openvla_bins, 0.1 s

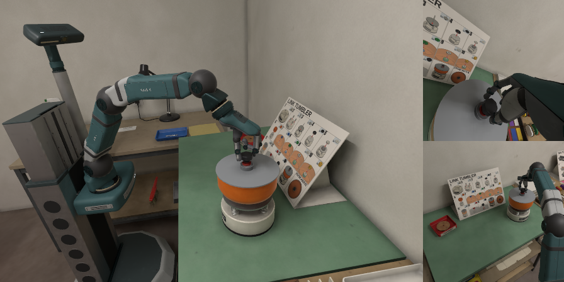R 103 40 669, 8 89 44, 91 11 -40, 8, tips -4 30 124, 33 61 125, 7 44 70. Camera 575, -8 -89 -44

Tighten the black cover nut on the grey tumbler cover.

128 128 128 128 128 128 0 130 127 128 128 128 128 128 128 128
